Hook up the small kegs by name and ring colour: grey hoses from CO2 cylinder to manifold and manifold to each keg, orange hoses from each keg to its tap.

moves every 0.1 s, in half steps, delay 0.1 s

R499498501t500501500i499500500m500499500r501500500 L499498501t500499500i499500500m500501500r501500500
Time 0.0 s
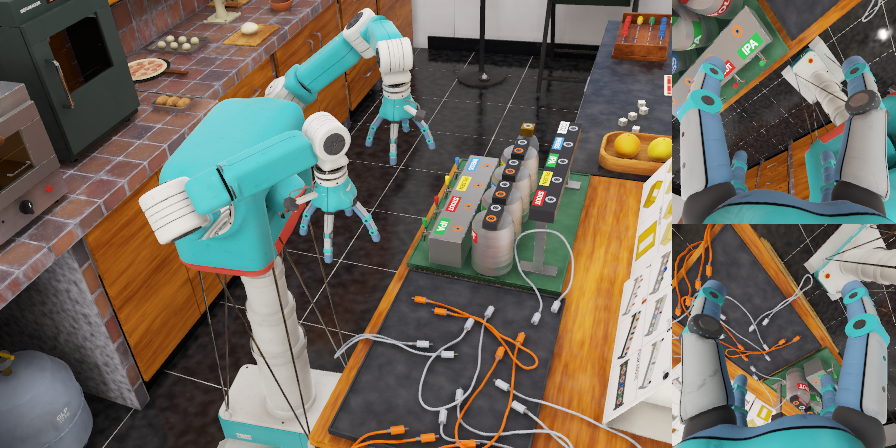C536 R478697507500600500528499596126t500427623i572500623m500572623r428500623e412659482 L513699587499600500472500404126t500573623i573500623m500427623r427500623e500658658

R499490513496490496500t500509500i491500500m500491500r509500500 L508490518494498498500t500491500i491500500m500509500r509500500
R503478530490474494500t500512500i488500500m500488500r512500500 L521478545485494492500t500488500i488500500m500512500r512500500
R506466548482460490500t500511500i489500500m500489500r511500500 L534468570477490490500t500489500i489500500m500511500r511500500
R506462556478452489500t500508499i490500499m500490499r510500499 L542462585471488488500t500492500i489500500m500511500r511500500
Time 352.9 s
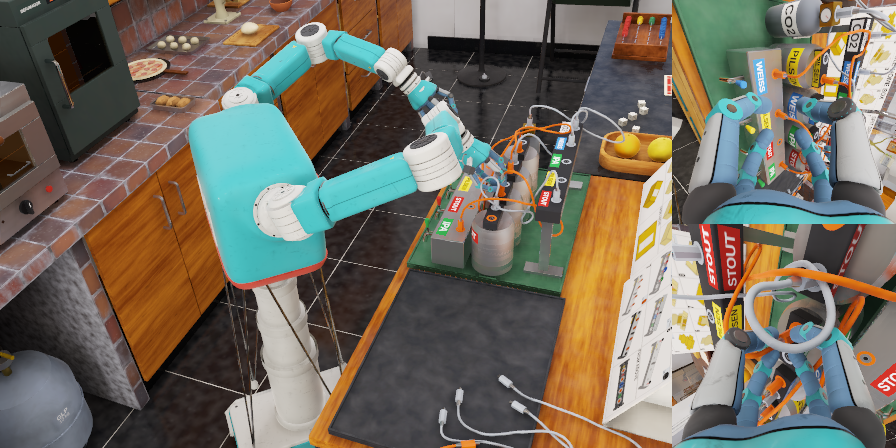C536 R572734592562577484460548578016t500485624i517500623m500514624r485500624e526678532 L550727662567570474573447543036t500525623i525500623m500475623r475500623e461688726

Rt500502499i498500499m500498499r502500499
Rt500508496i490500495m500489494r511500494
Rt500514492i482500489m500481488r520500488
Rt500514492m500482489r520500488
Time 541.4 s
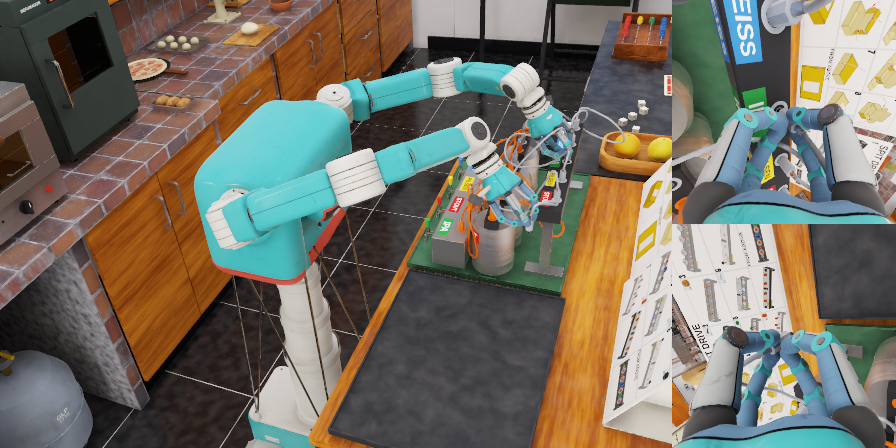C536 R574720534550575457505547588005t500486621i505500617m500504616r486500622e489672516 L613728607549585480583461540005t500512621i504500616m500494617r484500622e552703678

Rt502524483r530494476
Rt502524483r530494476
Rt502524483r530494476 L501522501
Rt502524483r530494476 L503528503
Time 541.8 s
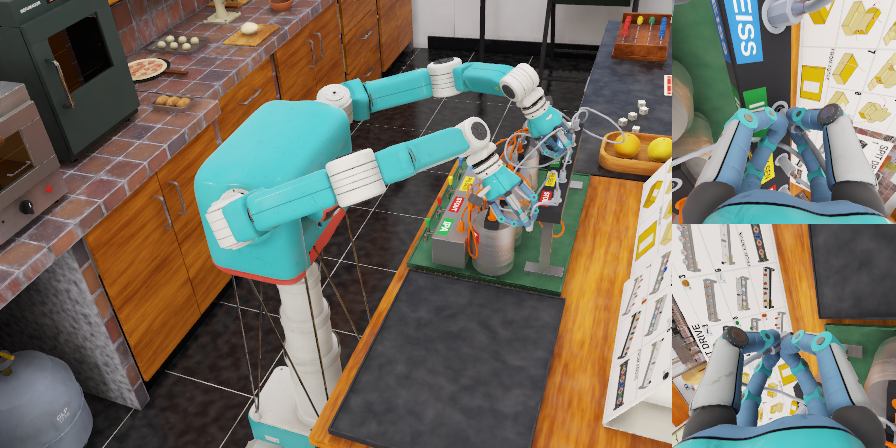C536 R574720534550575457505547588005t500486621i505500617m500504616r486500622e489672516 L613728607549585480583461540005t500512621i504500616m500494617r484500622e552703678

Rt502524483r530494476 L504530501
Rt502524483r530494476 L504526501
Rt502524483r530494476
Rt502524483r530494476
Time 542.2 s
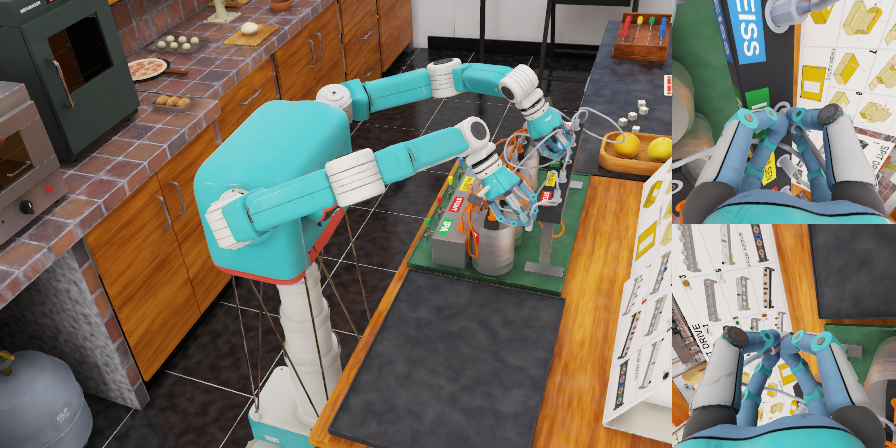C536 R574720534550575457505547588005t500486621i505500617m500504616r486500622e490672516 L613729607550584479583461540004t500512620i504500616m500494617r484500622e552703679

Rt502524483r530494476
Rt502524483r530494476 L506530500
Rt502524483r530494476 L506536500
Rt502524483r530494476 L507540501
Rt502524483r530494476
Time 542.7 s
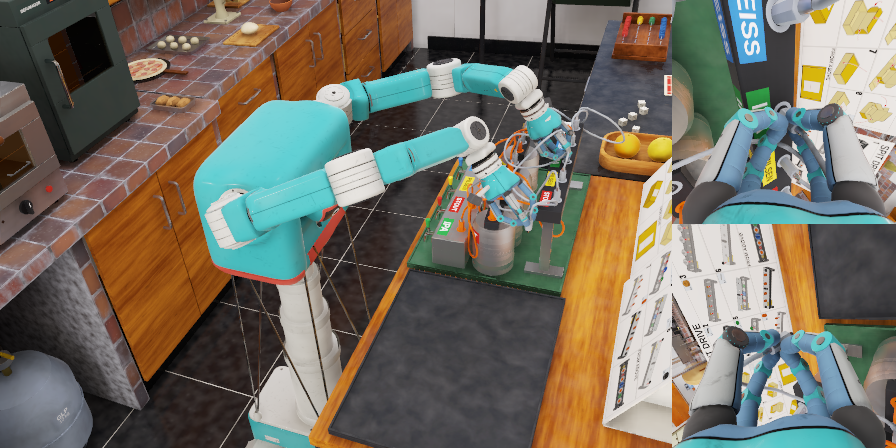C536 R574720534550575457505547588005t500486621i505500617m500504616r486500622e489672516 L613729607550584479583461540004t500512620i504500616m500494617r484500622e552704679

Rt502524483r530493476 L507530501
Rt502524483r530493476 L506518500
Rt502524483r530493476 L506508500
Rt502524483r530493476 L504502501
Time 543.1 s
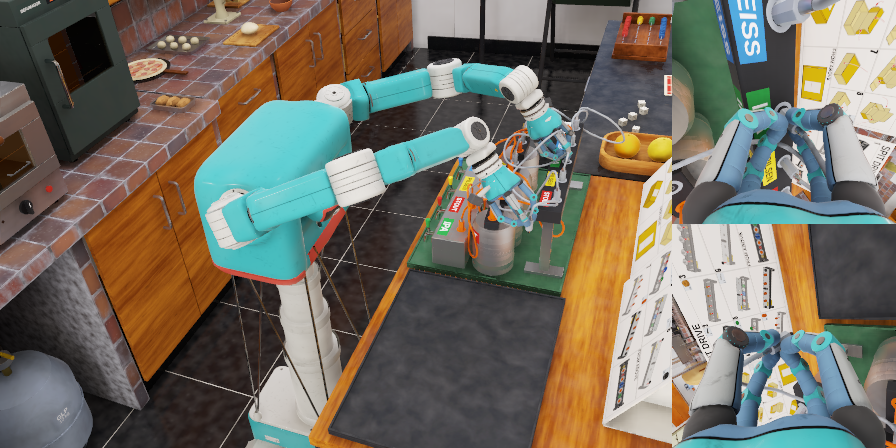C536 R574720534550575457505547588005t500486621i505500617m500504616r486500622e489672516 L613729607549585480583461540004t500512620i504500616m500494617r484500622e552704679

Rt502524483r530493476 L501500501
Rt502524483r530493476
Rt502524483r530493476
Rt502524482r530493476
Rt502524482r530493476
Rt502524482r530493476
Rt502524483r530493476
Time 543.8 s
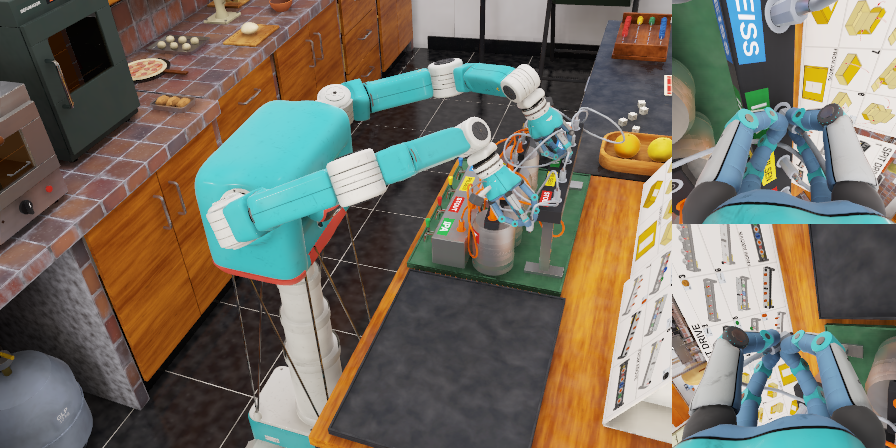C536 R575720534550576457505546588005t500486621i505500617m500504616r486500622e489672516 L613729607548585480583462540004t500512620i504500617m500494617r484500622e552703678

Rt502524483r530493476 L501500501
Rt502524483r530493476 L501496501
Rt502524482r530493476 L501492501
Rt502524482r530493476 L501488501
Rt502524482r530493476 L500482500
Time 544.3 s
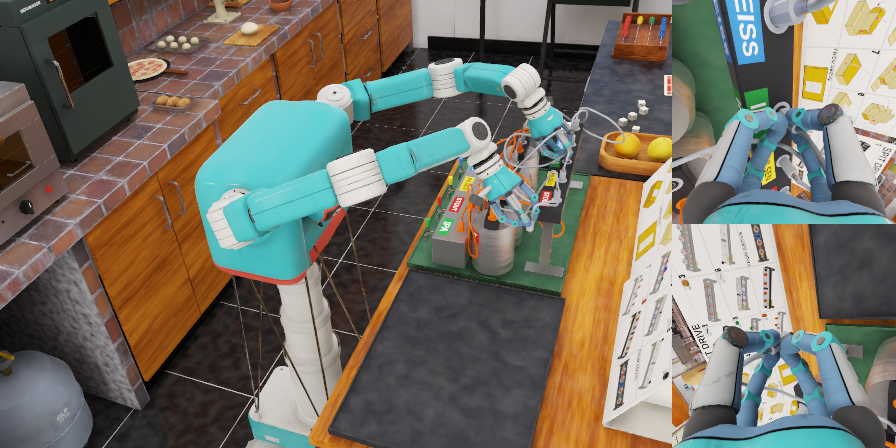C536 R575720534550576457505546588005t500486621i505500617m500504616r486500622e489672516 L613728607548586480584462540004t500512620i504500617m500494617r484500622e552703678

Rt502524482r530493476 L500476500
Rt502524482r530493476 L496474496t500472477i472500470m500531468r542500459
Rt502524482r530493476 L489472485t500478484i476500478m500527476r539500467
Rt502524482r530493476 L489478482t500480486i479500481m500525480r537500471
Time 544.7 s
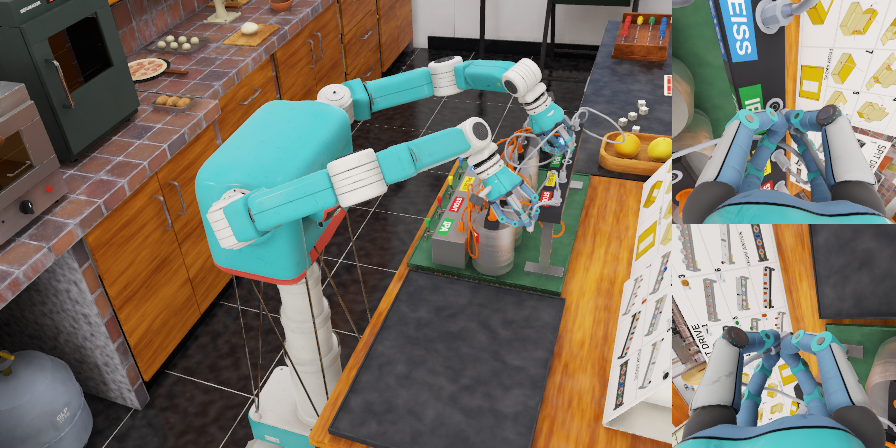C536 R575720534550576457505547588005t500486621i505500617m500504616r486500622e489672516 L613725606548585480584462540002t500510619i503500617m500494617r483500623e552701677

Rt502524482r530493476 L494488489
Rt502524482r530493476
Rt502524482r530493476
Rt502524482r530493476
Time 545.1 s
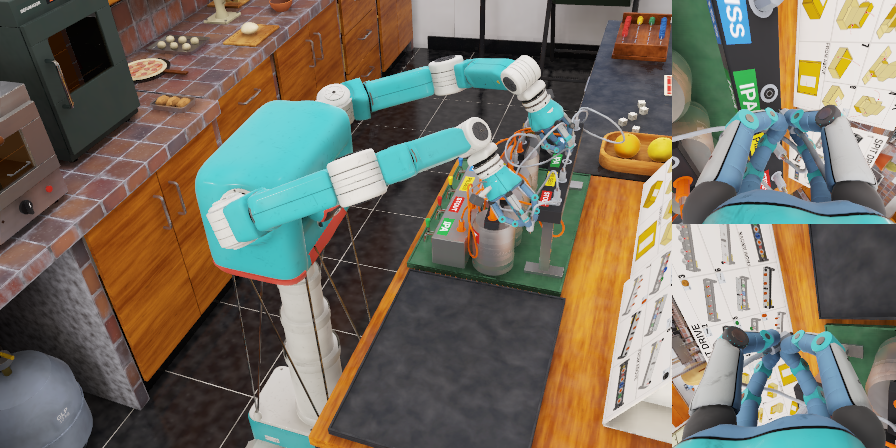C536 R575720534550576457505547588005t500486621i505500617m500504616r486500622e489672516 L612722604548585481583462540002t500509620i503500617m500494617r482500623e552699675

Rt502524482r530493476
Rt502524482r530493476
Rt502524482r530493476 Lt500479485i478500480m500526479r538500469
Rt502524482r530493476 Lt500479484i477500479m500526477r539500467
Rt502524482r530493476
Rt502524482r530493476 Lt500478483i476500478m500528476r540500466
Rt502524482r530493476
Rt502524482r530493476
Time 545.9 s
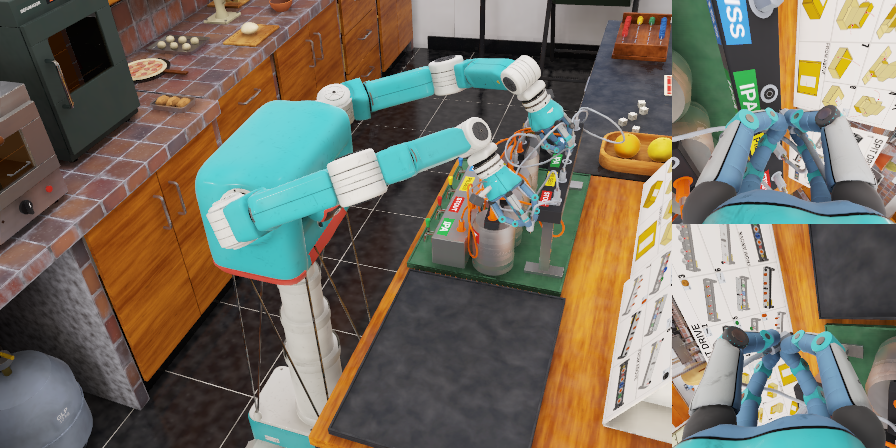C536 R575720534550576457505546588005t500486621i505500617m500504616r486500622e489672516 L612722604548585481583462540002t500509620i503500617m500494618r482500623e552699675

Rt502524482r530493476
Rt502524482r530493476 Li475500477m500528475r540500465
Rt502524482r530493476 Lt500477482i475500476r541500464
Rt502524482r529493476 Li475500475m500529473r541500463
Rt502524482r529493476 Lt500476481i474500474
Rt502524482r530493476 Lm500530472r542500462
Rt502524483r529493477 Lt500476480i473500473r542500461
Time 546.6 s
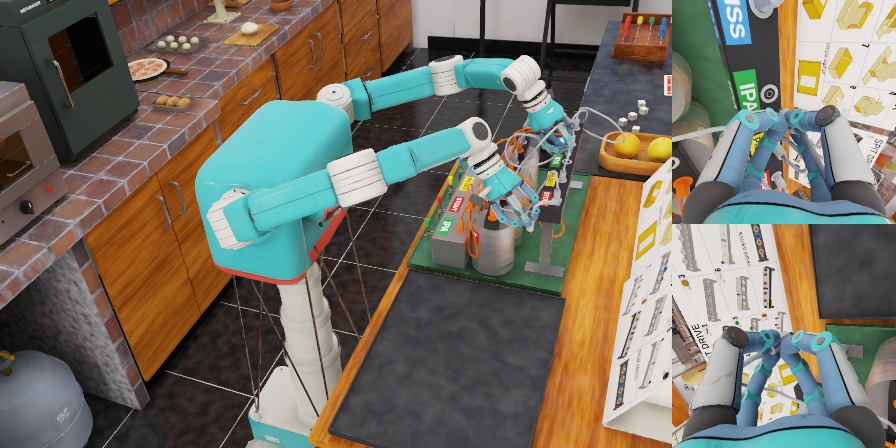C536 R575720534550576457505546588005t500486621i505500617m500504616r486500622e489672516 L612722604548585481583462540002t500509620i503500617m500494618r482500623e552699675

Rt502524483r529493477 Lt500475480i473500472m500531471r543500460
Rt502524483r529493477 Lt500475479m500531470r543500459
Rt502524483r529493477 Li472500471
Rt502524483r529493477
Rt502524483r529493477
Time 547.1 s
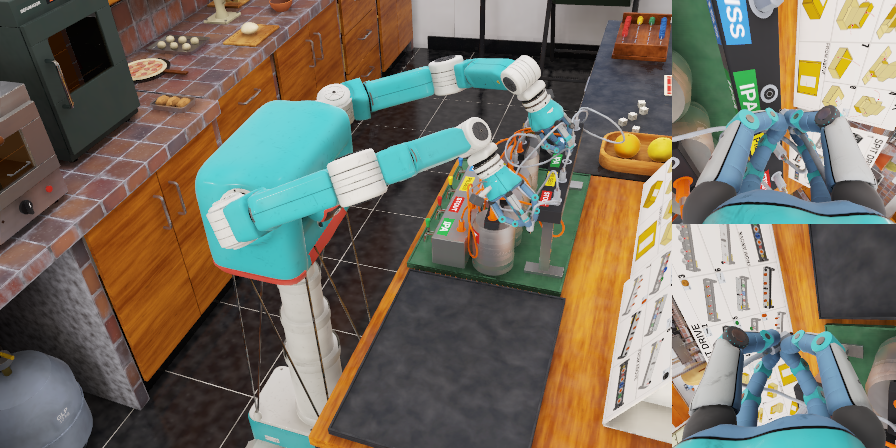C536 R575720534550576457505547588005t500486621i505500617m500504616r486500622e489672516 L612722604548585481583462540002t500509620i503500617m500494618r482500623e552699675

Rt502524483r529493477
Rt502524483r529493477
Rt502524483r529493477
Rt502524483r529493477
Rt502524483r529493477
Rt502524483r529493477
Rt502524483r529493477
Rt502524482r529493477 Lt500473476i470500467m500533465r545500454
Rt502524482r529493477 Lt500473475i470500466m500534464r545500452
Rt502524483r529493477 Lt500472475
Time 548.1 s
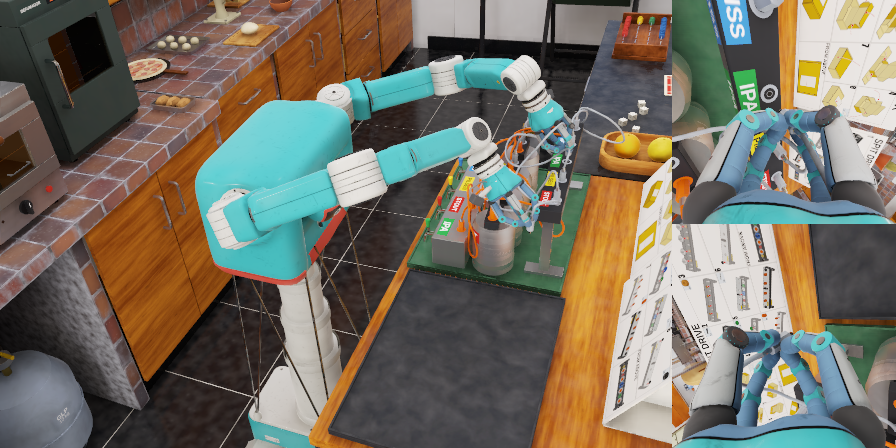C536 R575720534550576457505546588005t500486621i505500617m500504616r486500622e489672516 L612722604548585481583462540002t500509620i503500617m500494617r482500623e552699675

Rt502524483r529493477
Rt502524483r529493477
Rt502524482r529493477
Rt502524482r529493477
Rt502524482r529493477
Rt502524482r529493477
Rt502524482r529493477
Rt502524482r529492477
Rt502524482r529492477
Rt502524482r529492477
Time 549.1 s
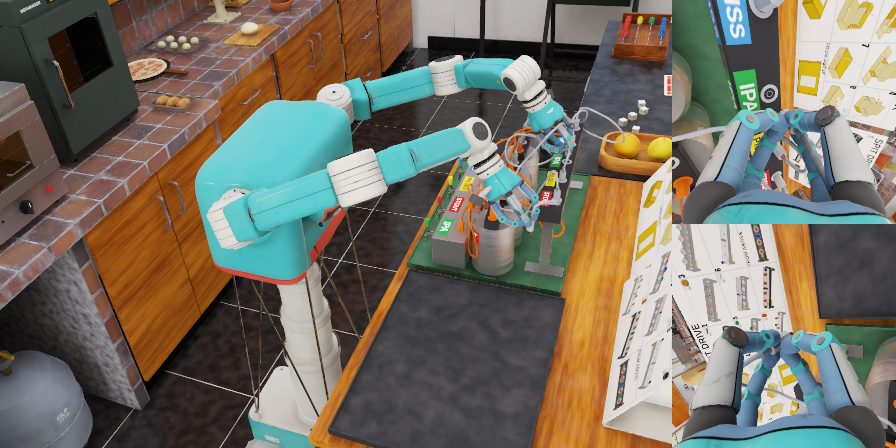C536 R575720534550576457505546588005t500486621i505500617m500504616r486500622e489672516 L612722604548585481583462540001t500509620i503500617m500494617r482500623e552699675

Rt502524482r529492477
Rt502524482r529492477
Rt502524482r529492477
Rt502524482r529492477
Rt502524482r529492477
Rt502525482r529492477
Rt502525482r529492477
Rt502525482r529492477
Rt502524482r529492477
Rt502525482r529492477
Rt502525482r529492477
Rt502525482r529492477
Rt502525482r529492477
Rt502525482r529492477
Rt502525482r529492477
Rt502525482r529492477
Rt502525482r529492477
Rt502525482r529492477
Rt502525482r529492477
Rt502525482r529492477
Rt502525482r529492477
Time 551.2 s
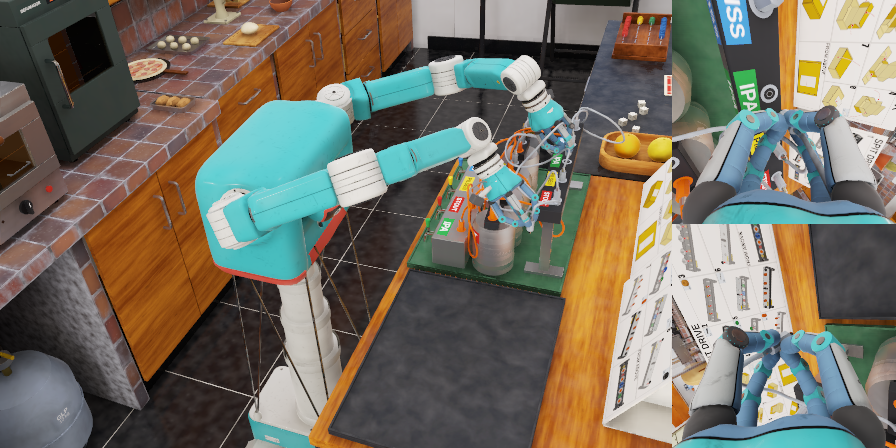C536 R575720534550576457505546588005t500486621i505500617m500504616r486500622e489672516 L612722604548585481583462540001t500508620i503500617m500494617r482500623e552699675

Rt502525482r529492477
Rt502525482r529492477
Rt502525482r529492477
Rt502525482r529492477
Rt502525482r529492477
Rt502525482r529492477
Rt502525482r529492477
Rt502525482r529492477
Rt502525482r529492477
Rt502525482r529492477
Rt502525482r529492477
Rt502525482r529492477
Rt502525482r529492477 L499500504500500503500
Rt502525482r529492477 L505510512505500515500
Rt502525482r529492477 L508518518508500521500
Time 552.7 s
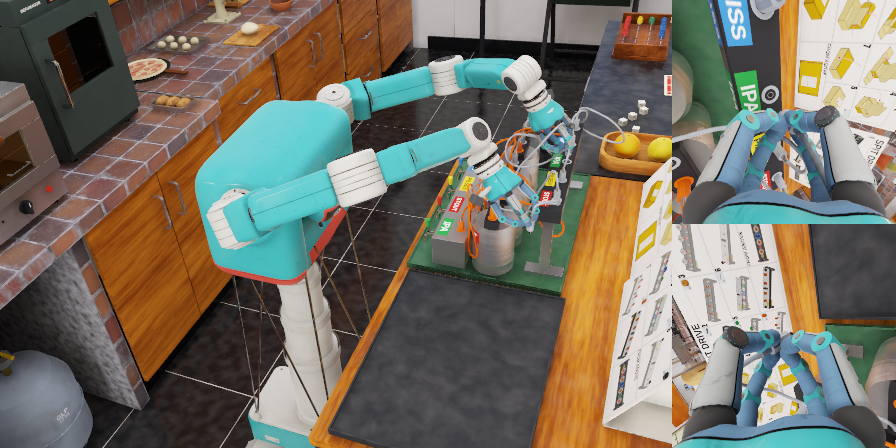C536 R575720534550576457505547588005t500486621i505500617m500504616r486500622e489672516 L612723605546587481584464540001t500508620i502500617m500494617r482500623e552699675

Rt502525482r529492477 L505516512505500512500
Rt502525482r529492477 L499512507502500504500
Rt502525482r529492477 L498508506
Rt502525482r529492477 L499508501
